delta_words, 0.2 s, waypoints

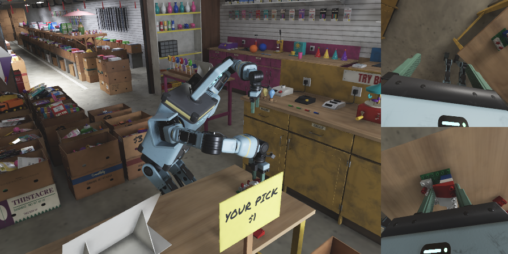R 336 902 1385, 0 100 -1, 55 -1 -83, 47. L 389 622 1788, 1 100 0, -42 0 -91, 110. Base. Camera 984, -2 38 92, 100 4 0

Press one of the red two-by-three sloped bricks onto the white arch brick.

R down 3 tipaway 0 close 10 L right 0 B500500500
